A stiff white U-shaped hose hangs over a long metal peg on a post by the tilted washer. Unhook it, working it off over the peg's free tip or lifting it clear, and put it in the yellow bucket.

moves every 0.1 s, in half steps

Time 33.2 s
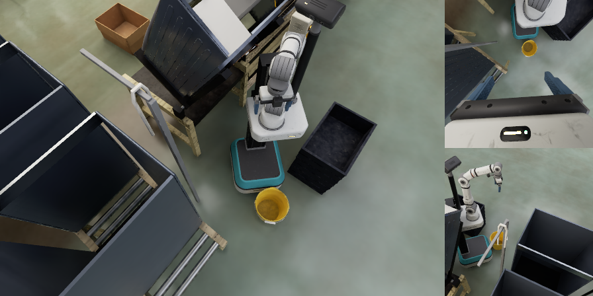C564 R544710390500600500600500510110e572698466

R500500500500500500460
R488502499496502502460
R466504494490506503460
R440504493483512506460
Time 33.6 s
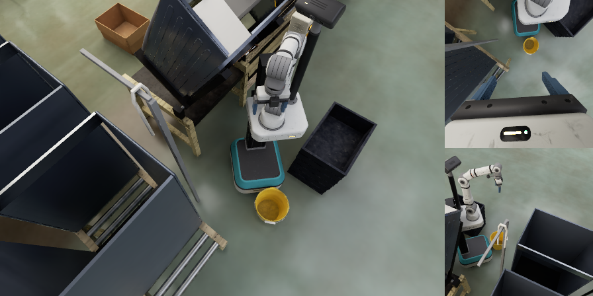C564 R539711389498600496600502507095e572698466

R418502492479516508461
R402496496477518507500
R393490502477520507500
R388486511479522508500
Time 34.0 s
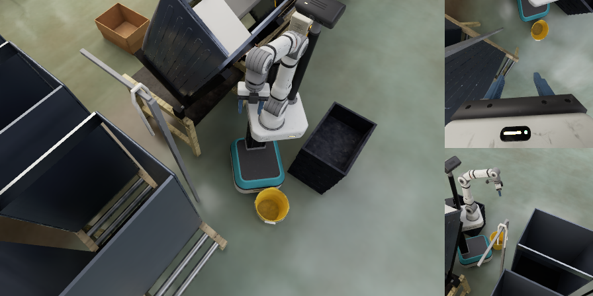C564 R522710389493598482600506495063e573698465

R387482519479522506500
R388480525481522506500
R390480529481522506500
R391480534481522506500
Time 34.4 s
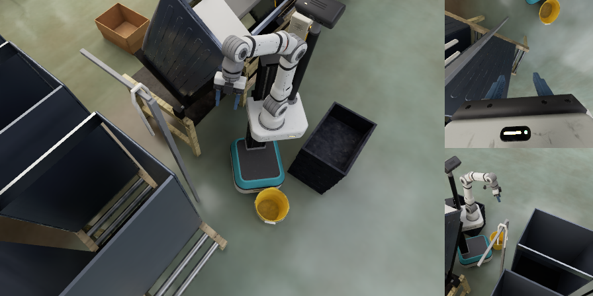C564 R497706395485594469597508477060e571698461

R391478537481522506500
R392480542481522506500
R392482542481522508500
R394482544481522508500
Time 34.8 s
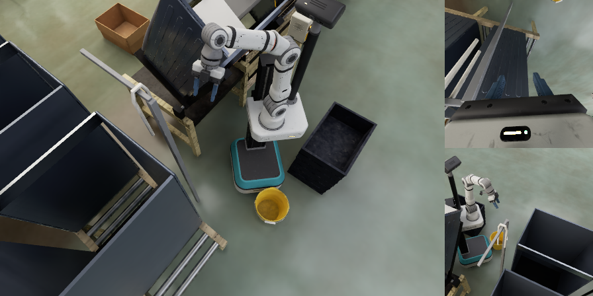C564 R475702403476588460592507462060e564698457

R396480544481520508500
R394482544479520508500
R394484544479520508500
R394486544479520508500
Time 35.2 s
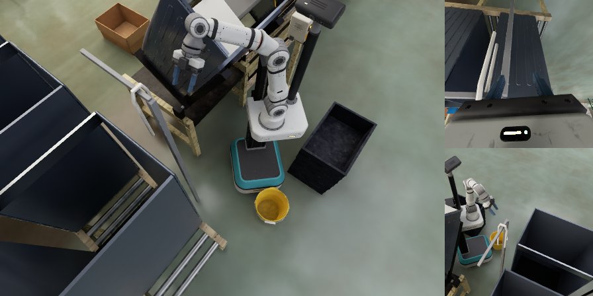C564 R454698413466580451585505448060e553699456

R393486540479518508500
R395490534479516508500
R402492527481514508500
R417494518483512508500
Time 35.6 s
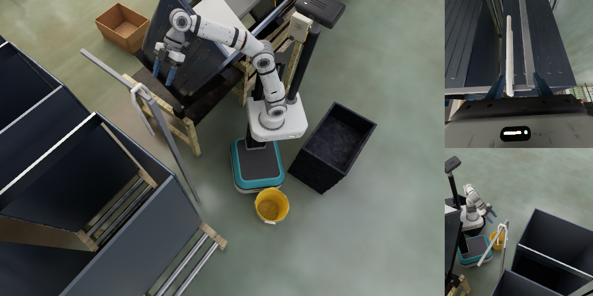C564 R433696419457571445579501439060e539703457

R432494512487508509500
R457496505491506505500
R482498502
hold
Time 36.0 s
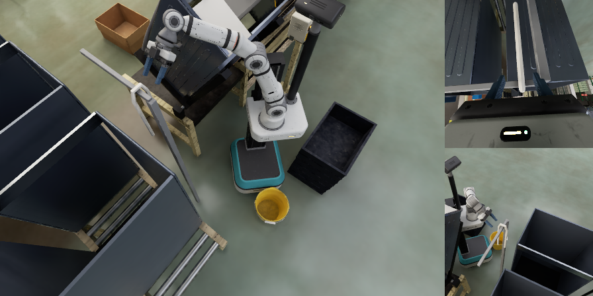C564 R425696421453567443577500436060e532705458

hold
R498502498
R488514480
R480526463500500502500
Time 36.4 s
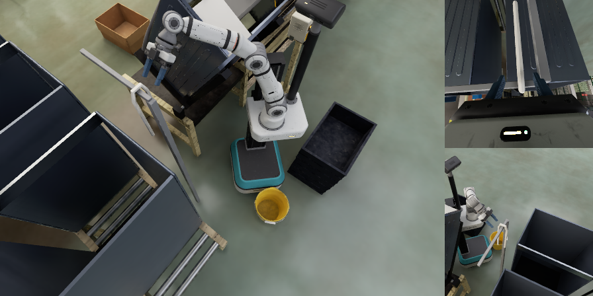C564 R424697419453567443577500436060e532705458

R475534457
R474532463500502500460
R475526471500502500460
R480520478500500500460
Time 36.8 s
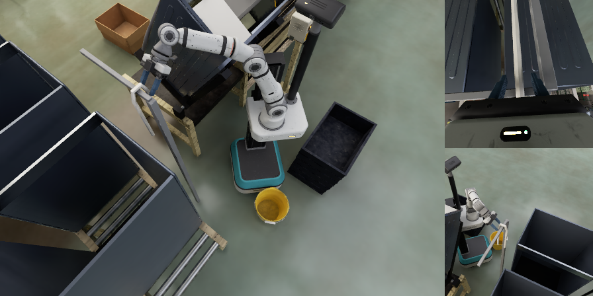C564 R419703411452567443576500435046e530706455

R489510487500500500460
R497502494500500500460
R500500500500500502467
hold
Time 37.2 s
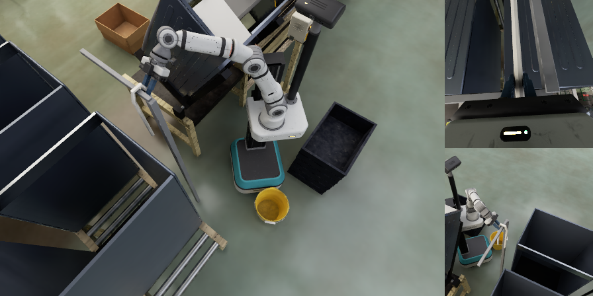C564 R418704410452566443577501436018e529707454

R500500500500500500500
R500500500
hold
hold
R504480498500500504500
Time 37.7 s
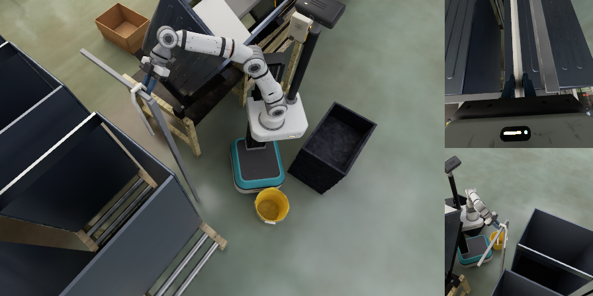C564 R418704410452567443577500436017e529707454

R508458497499500508500
R515432496498500516500
R519416496498500520500
R525400497497502524500
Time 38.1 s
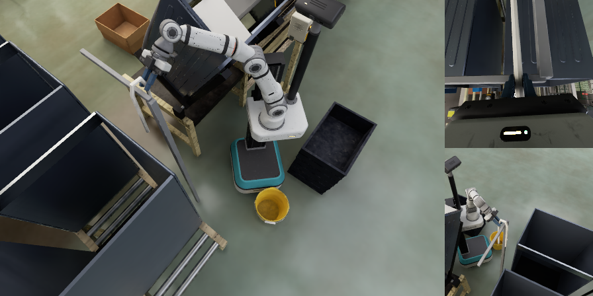C564 R420692409446562443576507436017e530706454

R528390499497502528500
R536388500496504530500
R544388501497504528500
R552392504497504526500
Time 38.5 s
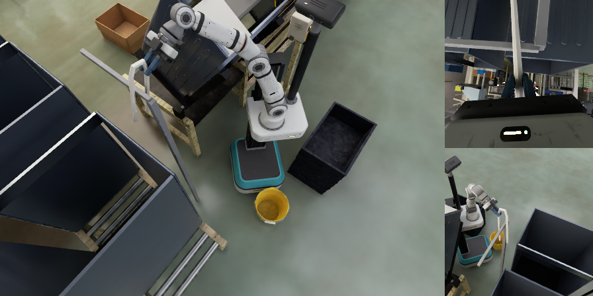C564 R428670409434549443572520434017e533705454

R556396507499504526500
R561402511499504524500
R567404514499506524500
R571408514499506524500
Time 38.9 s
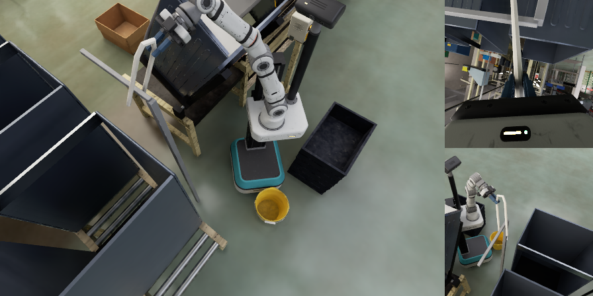C564 R440650411425537445565532431017e538703454

R575412511497506524500
R576416503495506522500
R573424497494504517500
R564442485493500511500
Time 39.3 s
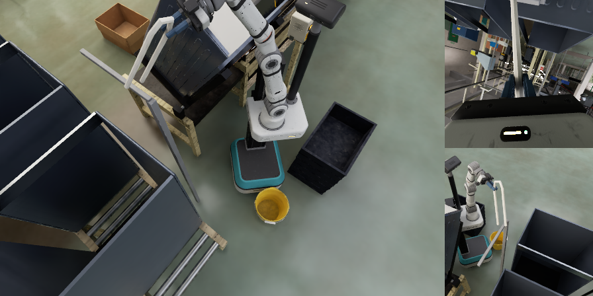C564 R455633412418524448557539428017e545701453

R552462482491498507500
R534480486
R517492496
hold
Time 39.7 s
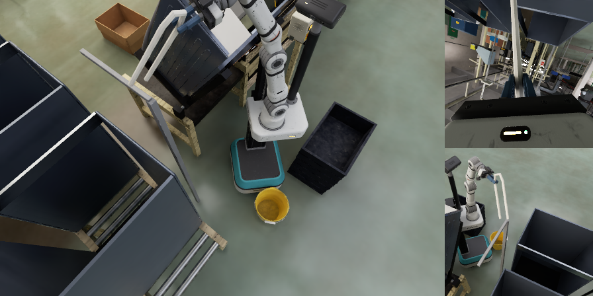C564 R463627410418519447556538427017e549700453

hold
hold
hold
R502498500
